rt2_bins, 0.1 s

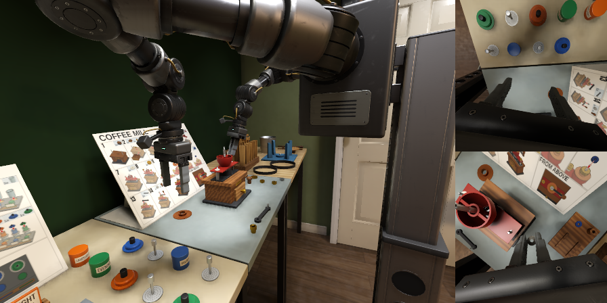R 530 -93 1029, 16 28 -95, 88 -48 1, 17. L 408 350 1031, 0 0 -100, 99 -11 0, 76. Base. Camera -33 698 1227, 58 -79 -19, -81 -59 -4

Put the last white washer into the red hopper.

0 122 134 131 128 127 132 233 128 128 128 128 128 128 78 128 128 128
